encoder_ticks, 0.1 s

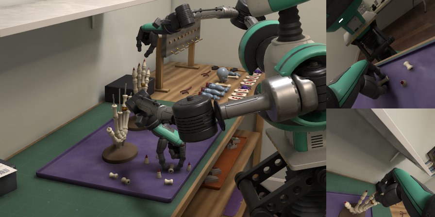R joints 20 104 7 136 51 -92 90, 458 -399 303, 27 -28 -92, 64 -66 39, 11, tips 15 29 124, 15 65 125, 6 44 74, -10 40 66, -21 39 60. L joints 85 5 -93 75 109 -99 -116, 373 -53 20, 0 0 -100, 99 -13 0, 14, tips 15 -26 124, 15 -66 126, 6 -44 74, -10 -40 66, -21 -39 60. Torso joints 195. Base. Camera 489 1299 644, -6 -95 -31, -100 5 3
2272,3228,2129,3599,2629,998,3073,11,15,29,124,15,65,125,6,44,74,-10,40,66,-21,39,60,3016,2104,990,2900,3293,926,727,14,15,-26,124,15,-66,126,6,-44,74,-10,-40,66,-21,-39,60,195,0,0,2048

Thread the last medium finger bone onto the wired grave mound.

2270,3229,2130,3599,2629,999,3073,11,15,28,124,15,65,125,6,44,74,-10,40,65,-21,39,60,3014,2104,989,2898,3291,929,725,10,15,-30,124,15,-63,126,6,-43,75,-10,-40,66,-21,-39,60,194,0,0,2048
